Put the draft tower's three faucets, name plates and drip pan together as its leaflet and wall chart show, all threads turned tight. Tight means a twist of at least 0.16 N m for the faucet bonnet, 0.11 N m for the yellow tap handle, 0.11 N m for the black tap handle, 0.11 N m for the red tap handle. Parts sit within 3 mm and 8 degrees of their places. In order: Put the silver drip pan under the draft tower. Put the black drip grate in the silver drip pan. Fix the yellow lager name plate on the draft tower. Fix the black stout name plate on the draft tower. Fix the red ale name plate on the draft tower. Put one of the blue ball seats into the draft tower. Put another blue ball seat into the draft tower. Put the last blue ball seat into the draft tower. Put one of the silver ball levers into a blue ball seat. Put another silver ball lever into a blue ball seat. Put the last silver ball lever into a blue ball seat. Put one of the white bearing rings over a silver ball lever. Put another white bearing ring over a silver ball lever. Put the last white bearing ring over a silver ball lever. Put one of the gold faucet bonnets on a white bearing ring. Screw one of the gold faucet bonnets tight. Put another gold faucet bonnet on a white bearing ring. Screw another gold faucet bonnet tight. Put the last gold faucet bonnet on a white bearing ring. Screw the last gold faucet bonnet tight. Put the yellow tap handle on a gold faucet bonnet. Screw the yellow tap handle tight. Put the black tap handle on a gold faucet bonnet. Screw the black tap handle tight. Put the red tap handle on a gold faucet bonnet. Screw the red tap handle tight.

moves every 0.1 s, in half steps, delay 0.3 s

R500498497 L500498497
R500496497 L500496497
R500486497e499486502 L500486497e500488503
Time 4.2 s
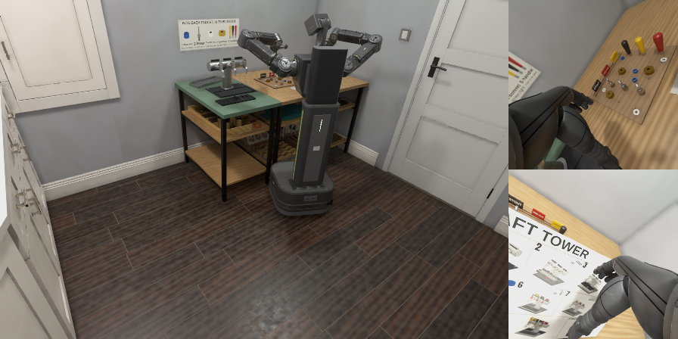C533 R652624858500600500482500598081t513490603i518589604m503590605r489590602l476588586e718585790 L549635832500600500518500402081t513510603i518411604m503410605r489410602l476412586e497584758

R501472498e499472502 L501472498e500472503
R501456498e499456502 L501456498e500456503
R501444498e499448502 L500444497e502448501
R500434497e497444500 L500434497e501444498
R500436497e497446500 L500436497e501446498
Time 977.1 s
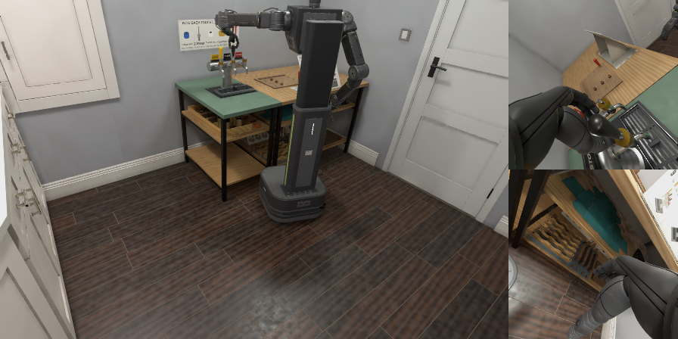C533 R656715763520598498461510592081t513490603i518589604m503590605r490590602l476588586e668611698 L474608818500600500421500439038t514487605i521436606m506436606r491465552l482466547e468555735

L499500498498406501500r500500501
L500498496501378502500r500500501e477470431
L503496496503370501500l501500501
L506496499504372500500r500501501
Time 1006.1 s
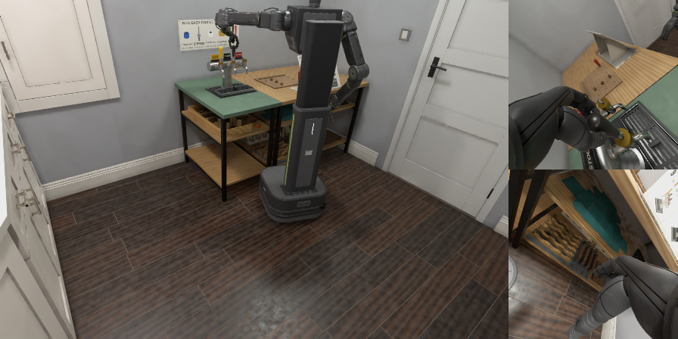C533 R656715763520598498461510592081t513490603i518589604m503590605r489590602l476588586e669611698 L474609819500600500420500439028t513480604i520439605m505440605r492465547l482465543e468552735

L502498499500488500500m500499500r500500504
L502498499498448501500r500500503l500500501e486484465
L499498498499406503500r500500502
L502498495501384502500l500500501
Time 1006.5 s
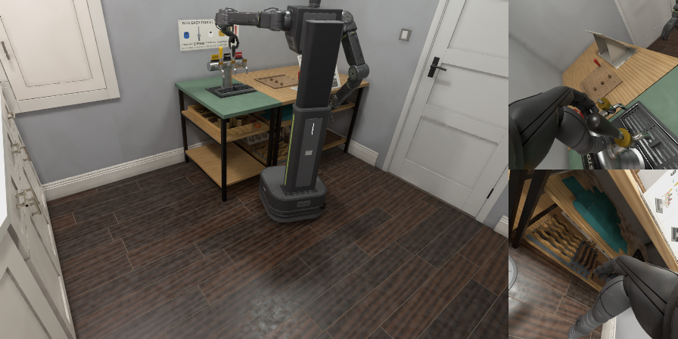C533 R656715763520598498461510592081t513490603i518589604m503590605r489590602l476588586e669611698 L474609819500600500421500439037t513486604i520436605m505436605r492467552l482466547e468552735

L504498495503380501500r500500501l500500501e487466450
L505496497504382498500l500500501
L507496501504382498500
L506496503504378500500l501501502
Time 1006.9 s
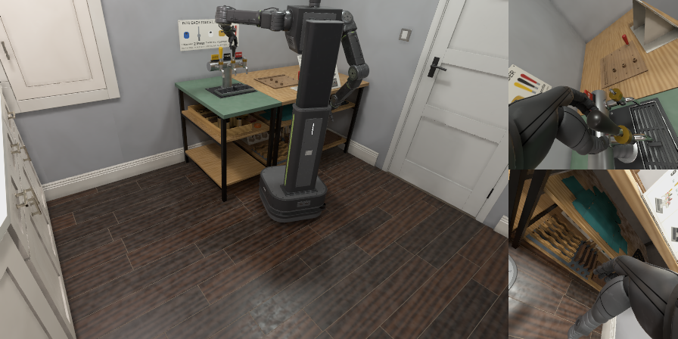C533 R656715763520598498461510592081t513490603i518589604m503590605r489590602l476588586e669611699 L473609818499600498469498405037t513486604i520436605m505436605r492467555l482466548e465548726

L504496503505372502500
L502494504506382503500
L501494502505418504500
hold
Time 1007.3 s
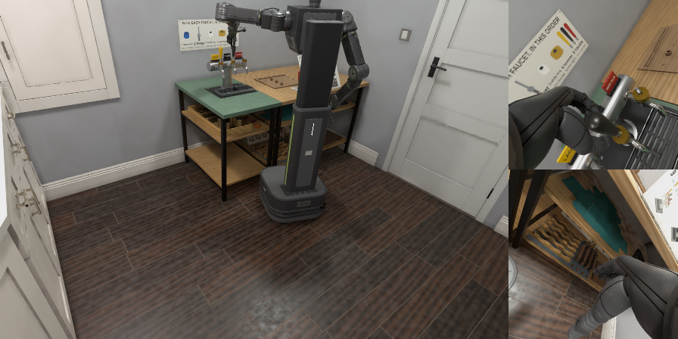C533 R656715763520598498461510592081t513490603i518589604m503590605r489590602l476588586e669611699 L474609818501600498529498404037t513486604i520436605m505436605r492466555l482467550e465545725

hold
hold
L501498497500500500500
Lt500498500i499501500m500502500
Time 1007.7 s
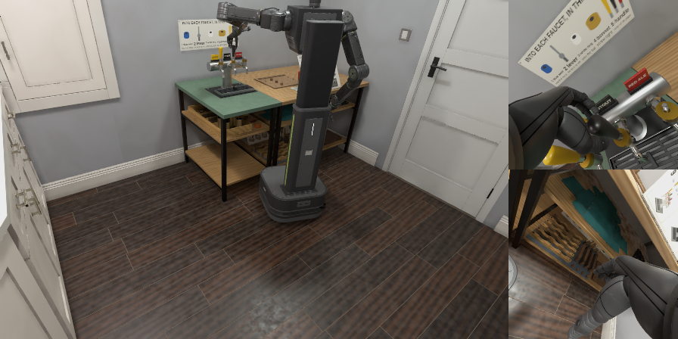C533 R657715763520598498461510592081t513490603i518589604m503590605r489590602l476588586e669611699 L474609819500600501568501426037t513486604i520436605m505436605r492467555l482468550e466545731

L504498500t500495500i499504500m500505500
L509498500
Lt500496500i500504500m500505500
Lt500496500i500504500m500505500
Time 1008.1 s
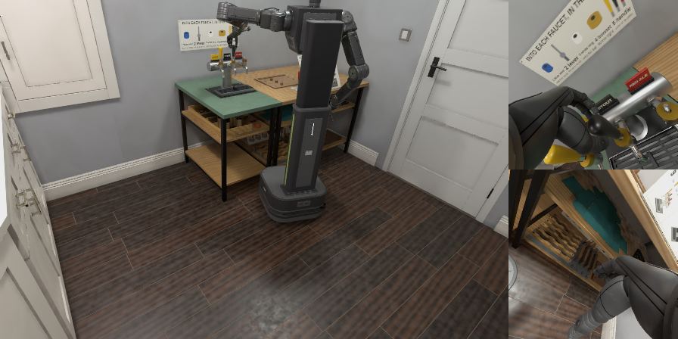C533 R656715763520598498461510592081t513490603i518589604m503590605r489590602l476588586e669611698 L474608819500600501568501427034t513484604i520437605m505438605r492467555l482468550e466545731

Li500504500m500505500
L504500498500502500500t500496500i500504500m500503500
L501500497500536500500t500501500i500504500m500500499
L501500497498582501500t500493499i500501500m500504499l500500499
